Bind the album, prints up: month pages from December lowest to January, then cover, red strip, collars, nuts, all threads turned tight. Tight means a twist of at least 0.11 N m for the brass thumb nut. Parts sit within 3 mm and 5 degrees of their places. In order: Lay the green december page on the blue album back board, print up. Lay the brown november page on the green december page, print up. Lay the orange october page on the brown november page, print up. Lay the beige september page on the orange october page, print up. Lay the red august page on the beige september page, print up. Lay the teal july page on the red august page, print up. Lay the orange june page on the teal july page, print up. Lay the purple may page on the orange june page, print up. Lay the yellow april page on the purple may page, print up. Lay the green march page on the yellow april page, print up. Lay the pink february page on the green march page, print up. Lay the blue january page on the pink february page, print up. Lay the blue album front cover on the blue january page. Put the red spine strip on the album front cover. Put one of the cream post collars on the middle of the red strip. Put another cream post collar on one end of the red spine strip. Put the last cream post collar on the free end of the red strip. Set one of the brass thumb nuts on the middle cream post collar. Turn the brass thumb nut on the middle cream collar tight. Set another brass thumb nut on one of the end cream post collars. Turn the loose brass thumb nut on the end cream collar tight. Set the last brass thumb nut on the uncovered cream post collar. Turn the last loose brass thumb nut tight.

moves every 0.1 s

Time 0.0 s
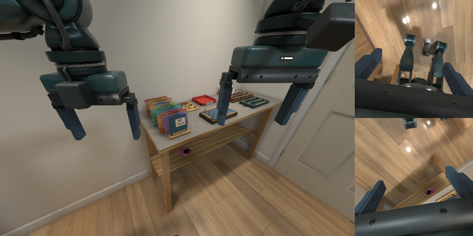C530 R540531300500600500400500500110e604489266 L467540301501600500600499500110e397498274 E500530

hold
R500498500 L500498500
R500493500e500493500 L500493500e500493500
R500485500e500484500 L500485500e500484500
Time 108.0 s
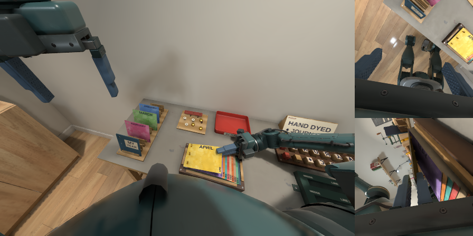C546 R543609307403521485522597493015e630546273 L458534299501600500599499513110e392492263 E492547

hold
R502501499
R505503498500500499500
R511505497
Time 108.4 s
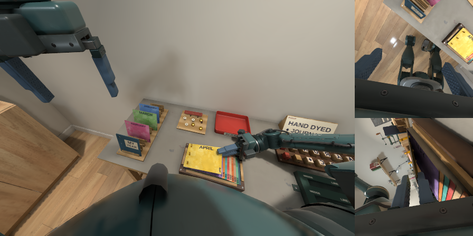C546 R545610306403522485523597493015e630546272 L458534299501600500599499513110e392492263 E492547

R518505495500499499500
R522502494
R521494494501500500500
R513489498504500500500
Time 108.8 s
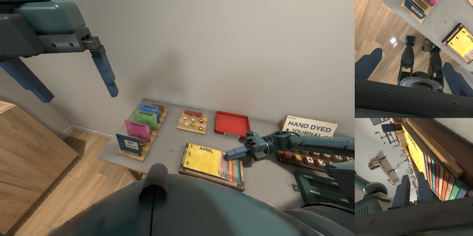C546 R553610304404523485524597494015e632545267 L458534299501600500599499513110e392492263 E492547

R500487505508499499500
R486490512512498499500
R475495518516498498500
R468497521519498498500e492501522
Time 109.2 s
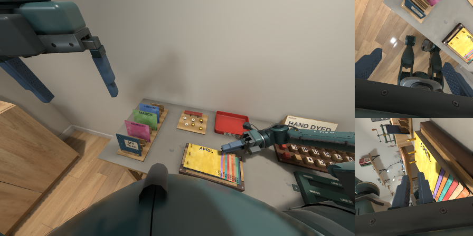C546 R546606310405528488526596514015e632544268 L458534299501600500599499513110e392492263 E492547

R465498523520497498500
R464499524519497497500
R464499524519498497500
R464498525519499498500
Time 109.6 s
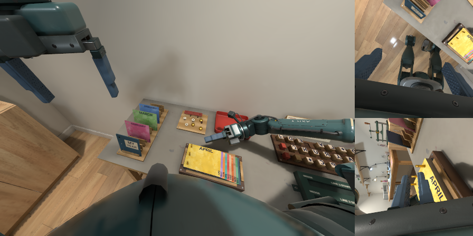C546 R531606321406535493529586542015e627545279 L458534299501600500599499513110e392492263 E492547

R464499524519498498500
R464499524520498497500
R464498525520498497500
R464497525519498498500
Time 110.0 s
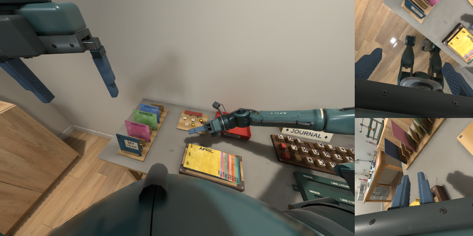C546 R515605332408539501530569566015e619548290 L458534299501600500599499513110e392492263 E492547

R464498525519498498500
R465498524519498498500e475503525
R465498523519498498500
R465498524520498497500
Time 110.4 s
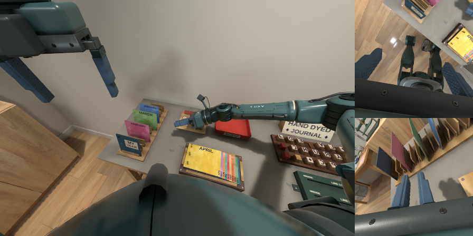C546 R499604342409541509529546584015e609549301 L458534299501600500599499513110e392492263 E492547

R465497524520498497500
R467498522517499498500
R469500518514499499500
R476502513510499499500
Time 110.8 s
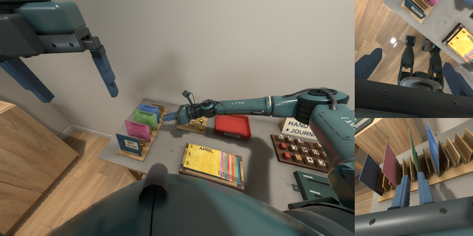C546 R486604351410541517528524593015e597552309 L458534299501600500599499513110e392492263 E492547

R485503507505500499500
R492502503
R497501501500500500500
hold
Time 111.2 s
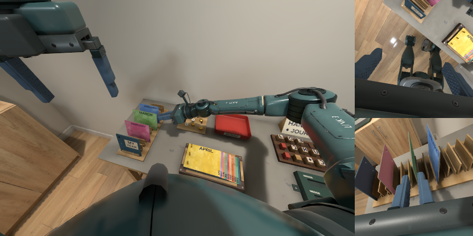C546 R482604353411541517528521594015e592552311 L458534299501600500599499513110e392492263 E492547

hold
hold
R496503501
R491506502
R484508503
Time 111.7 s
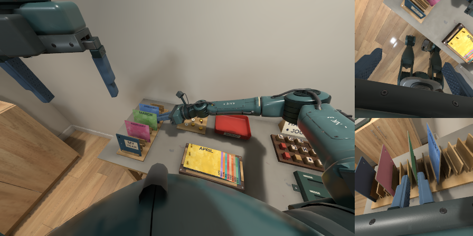C546 R480606353411541517528521594015e591554312 L458534299501600500599499513110e392492263 E492547

R481509504
R483508503
R488506501
R494503501
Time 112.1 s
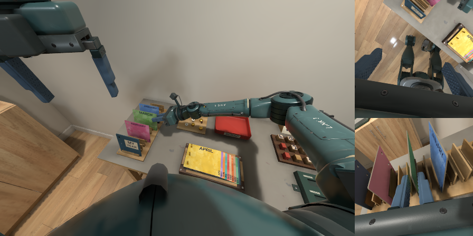C546 R473609354411541517528521594015e584557314 L458534299501600500599499513110e392492263 E492547

hold
hold
R500500500500500500485
hold
hold
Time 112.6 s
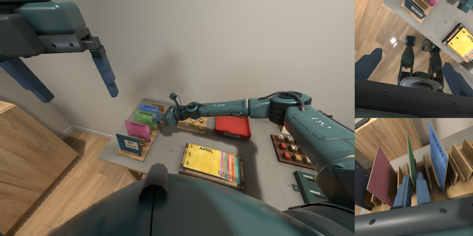C546 R473609355411541517528521594006e583557314 L458534299501600500599499513110e392492263 E492547

hold
hold
hold
R502496500
R504491501
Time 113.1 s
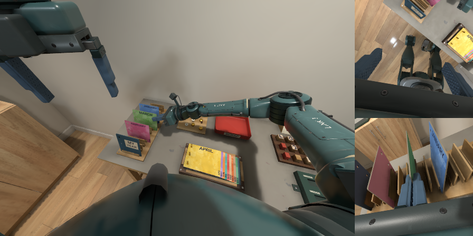C546 R473609355411541517528521594001e584557314 L458534299501600500599499513110e392492263 E492547

R512485501
R521482498
R534482495
R543483492
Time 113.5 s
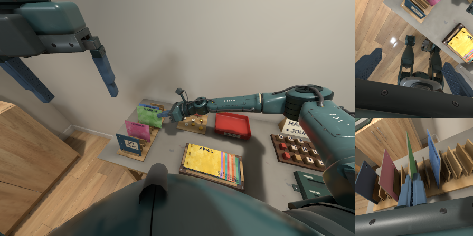C546 R483602354411541518528521594001e593550312 L458534299501600500599499513110e392492263 E492547

R548485490499500500500
R549486488498500500500
R543489486495500501500e534490475
R536492485492500502500e528490477
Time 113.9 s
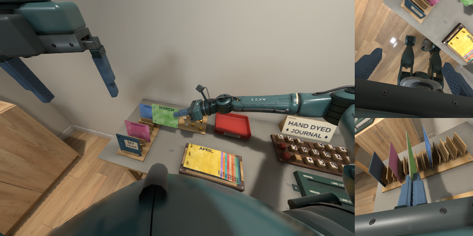C546 R502596348411541517529524593001e609545301 L458534299501600500599499513110e392492263 E492547

R527495483487501503500e521493481
R521497481483501503500e516496484
R518498480481501503500
R518498480481501503500
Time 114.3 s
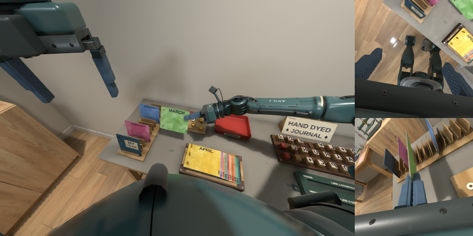C546 R513594340409540509528546584001e617543293 L458534299501600500599499513110e392492263 E492547

R517498480481502503500
R517498480481502503500
R518498480481501503500
R518497481482501503500
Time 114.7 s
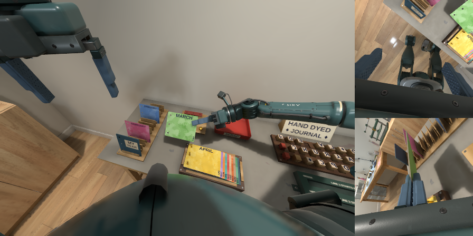C546 R520593331407537500527569567001e623542287 L458534299501600500599499513110e392492263 E492547

R518498481482502503500
R518500480481502503500
R518504480481501504500
R517507481481501504500
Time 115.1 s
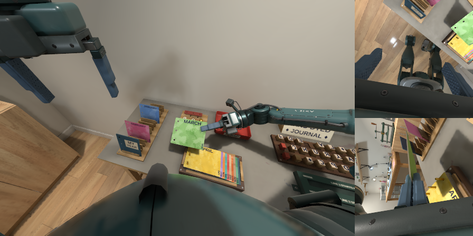C546 R528593323405531493524586544001e627542279 L458534299501600500599499513110e392492263 E492547

R518510481481502503500
R518511481482502503500
R517512481482501503500
R517513481482501503500
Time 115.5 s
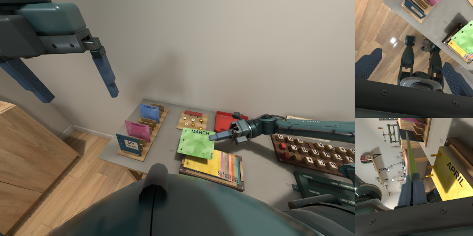C546 R536598314403523488521596517001e629543274 L458534299501600500599499513110e392492263 E492547

R516512483483501503500
R514511486486501502500
R509511490491501501500
R504510495495500501500
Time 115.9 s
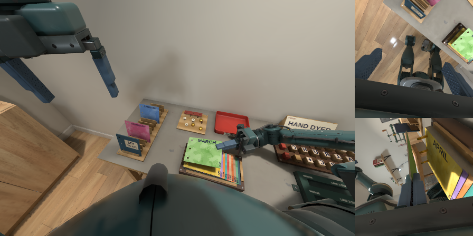C546 R541603308402517486517598497001e630545272 L458534299501600500599499513110e392492263 E492547

R501508498
R500505500
Re499499503
R500501500
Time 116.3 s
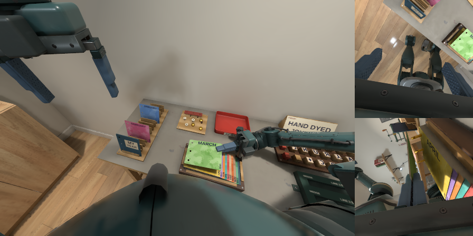C546 R542605308402516485517599495001e629545273 L458534299501600500599499513110e392492263 E492547

hold
hold
hold
R499501500
R499502499
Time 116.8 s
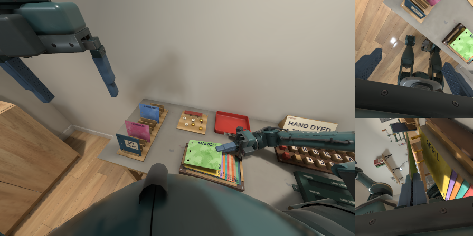C546 R542605308402516485517599495001e629545274 L458534299501600500599499513110e392492263 E492547

R499504499
R499506499
R499507500500501499500
R499507501499501497500
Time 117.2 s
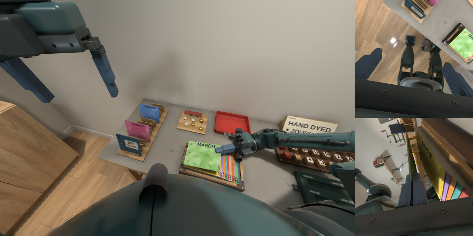C546 R541608307402517486518598495001e629546274 L458534299501600500599499513110e392492263 E492547

R499505500498500496500
R499503500499500496500
R499501500499500497500
R500500500
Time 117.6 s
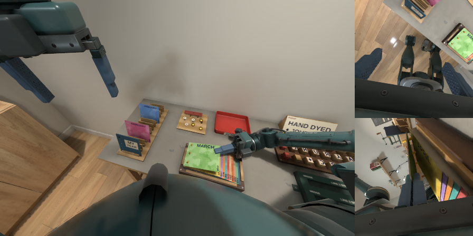C546 R541609307403521485522597493001e629546275 L458534299501600500599499513110e392492263 E492547

hold
hold
R500500500500500500514
hold
hold
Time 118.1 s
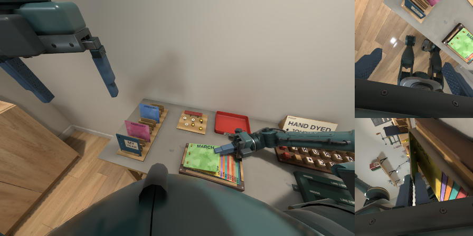C546 R541609307403521485523597493011e629546275 L458534299501600500599499513110e392492263 E492547

hold
R502501499
R505503498500500499500
R511505497
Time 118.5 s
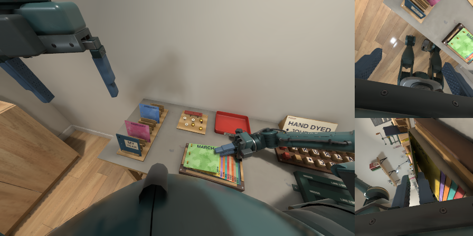C546 R542610307404522485523597493015e629546274 L458534299501600500599499513110e392492263 E492547

R518505495
R522500494
R521493494501500500500
R512486497504499500500
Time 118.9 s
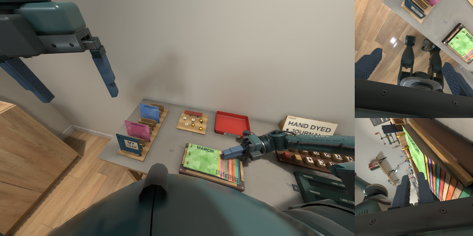C546 R550610305404522485524597493015e631544268 L458534299501600500599499513110e392492263 E492547

R499483502508499500500
R485484507512498499500
R473488510516498498500
R466492513519498497500
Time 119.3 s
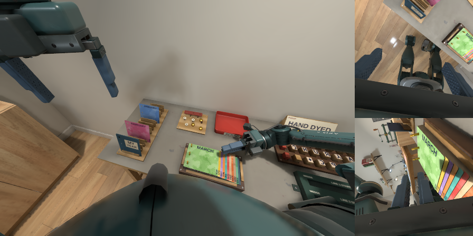C546 R545603307404527487525596511015e632543266 L458534299501600500599499513110e392492263 E492547

R463496514520498497500
R463498515520497498500
R462498515519497498500
R462498515519498498500
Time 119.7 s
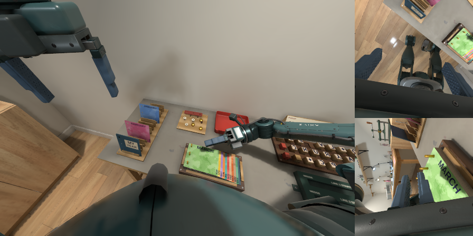C546 R529602313406534492528588539015e628544276 L458534299501600500599499513110e392492263 E492547

R462498515519498498500
R462498515519498497500
R462498515519498497500
R462500515520498498500
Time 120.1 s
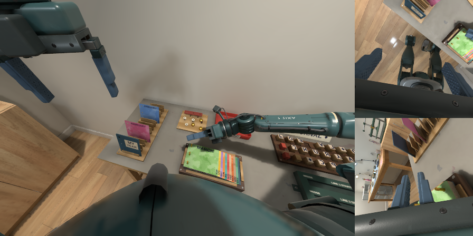C546 R512601320408539499530571563015e621546288 L458534299501600500599499513110e392492263 E492547

R463501515520498498500
R463502515519498498500
R463503515519498498500
R464503515519498497500
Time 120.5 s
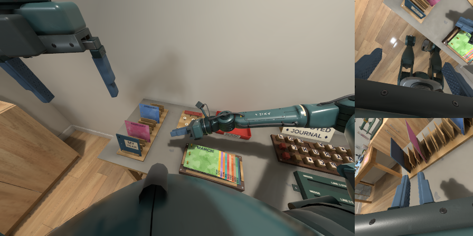C546 R496602327409541508529549582015e610549300 L458534299501600500599499513110e392492263 E492547

R464503515520498497500
R466504513518498498500
R469505511514499499500
R475505508509500499500
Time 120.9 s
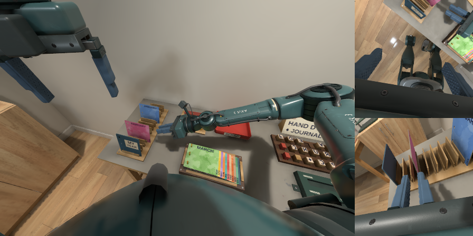C546 R481604333410541516528525593015e596548310 L458534299501600500599499513110e392492263 E492547

R484504505504500499500
R492503503
R497501501501500500500
hold
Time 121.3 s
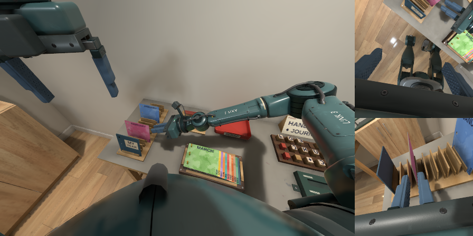C546 R476605335411541518528521594015e591549313 L458534299501600500599499513110e392492263 E492547

R500500499500500500500
hold
R498501501
R494502502499500500500
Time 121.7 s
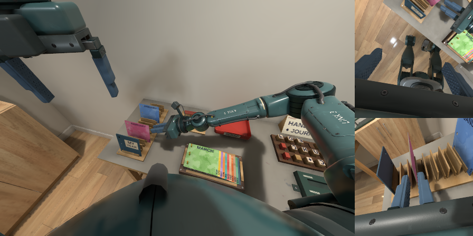C546 R475605335411541518528521594015e590549313 L458534299501600500599499513110e392492263 E492547

R488504503
R483506504
R483507503
R486506502
